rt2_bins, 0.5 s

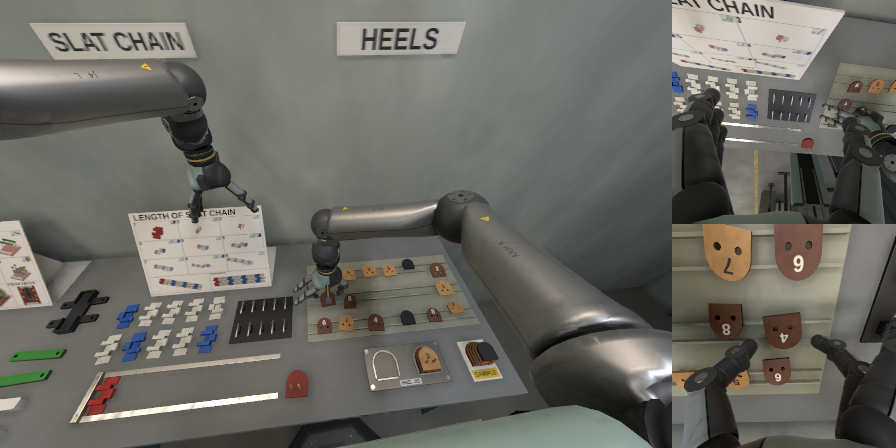R 513 -36 860, 0 1 -100, -2 100 1, 59, tips 0 -39 145, 23 103 129, 0 38 146, -23 102 129. L 640 222 1147, 0 0 -100, 0 -100 0, 126, tips 0 76 145, 23 -74 147, 0 -74 147, -23 -74 147. Base. Camera 138 -11 1543, 71 -10 -69, -14 -99 0

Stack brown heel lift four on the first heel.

0 133 128 105 128 128 126 135 128 128 128 128 128 128 128 128 128 128 128 128 128 128 128 128 128 128 0 128 128 128 128 128 128 128 128 128 128 128 128 128 128 128
